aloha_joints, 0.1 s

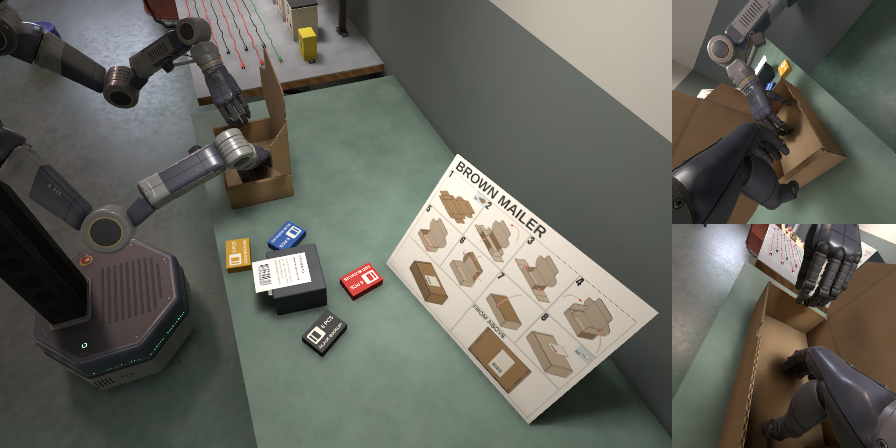R joints 34 53 -51 65 69 -79 -56, 579 -173 17, 1 0 -100, 39 92 1, 78, tips 15 0 125, 21 93 125, 4 93 125, -13 93 122, -27 93 108. L joints -4 51 -15 71 42 -91 -65, 576 -3 97, 26 1 -96, -2 100 0, 39, tips 14 -20 124, 21 -74 126, 4 -74 125, -13 -75 121, -27 -76 109. Torso joints 500. Base. Camera 517 -1041 838, 21 61 -77, 94 -33 0
[-0.067, 0.883, -0.260, 1.239, 0.735, -1.595, -1.141, 0.40, 0.014, -0.020, 0.124, 0.021, -0.074, 0.126, 0.004, -0.074, 0.125, -0.013, -0.075, 0.121, -0.027, -0.076, 0.109, 0.598, 0.922, -0.885, 1.132, 1.209, -1.385, -0.969, 0.81, 0.015, 0.000, 0.125, 0.021, 0.093, 0.125, 0.004, 0.093, 0.125, -0.013, 0.093, 0.122, -0.027, 0.093, 0.108, 0.500, 0.000, 0.000, 0.000]

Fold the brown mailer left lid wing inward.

[-0.068, 0.890, -0.261, 1.228, 0.734, -1.594, -1.143, 0.42, 0.015, -0.020, 0.124, 0.021, -0.075, 0.126, 0.004, -0.075, 0.125, -0.013, -0.076, 0.121, -0.027, -0.077, 0.109, 0.584, 0.927, -0.897, 1.107, 1.193, -1.384, -0.961, 0.85, 0.015, 0.001, 0.125, 0.021, 0.094, 0.125, 0.001, 0.100, 0.127, -0.012, 0.093, 0.122, -0.028, 0.095, 0.108, 0.499, 0.000, 0.000, 0.000]
